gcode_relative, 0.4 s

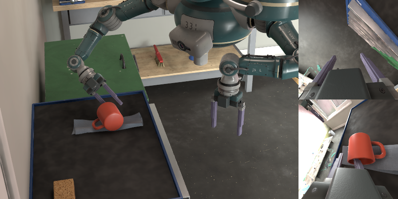R 268 -267 64, 6 84 -53, 65 -44 -62, 34. L 255 186 120, 0 0 -100, 0 -100 0, 80. Camera 1491 765 1036, -70 -50 -51, -56 83 -3

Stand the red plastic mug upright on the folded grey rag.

T1 G91 G1 X0.0 Y0.0 Z0.0 A0.0 B0.0 C0.0 S20.9
